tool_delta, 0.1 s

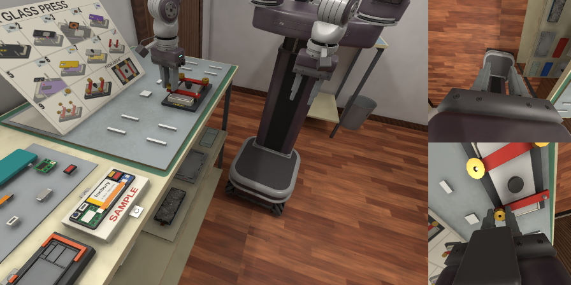R -127 349 652, 0 100 0, 87 0 -49, 25. L 273 306 541, 0 100 1, -90 -1 44, 40. Base. Camera 1253, 4 68 73, 100 -6 0

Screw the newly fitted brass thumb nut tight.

R499500499500499450511 L500500500 B500500500
